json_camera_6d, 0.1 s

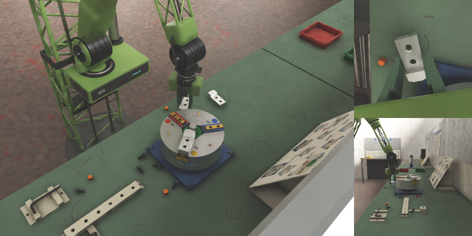R 29 -39 1164, -2 70 72, 95 23 -20, 32. Base. Camera 838, 2 -70 -72
{"arm": {"position": [0.029, -0.039, 1.164], "rotation": [0.309, -0.680, 0.665, 0.951, 0.233, -0.203], "gripper": 0.032}, "base": [0.000, 0.000, 0.000]}

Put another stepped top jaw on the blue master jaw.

{"arm": {"position": [0.029, -0.042, 1.161], "rotation": [0.309, -0.681, 0.664, 0.951, 0.233, -0.203], "gripper": 0.000}, "base": [0.000, 0.000, 0.000]}
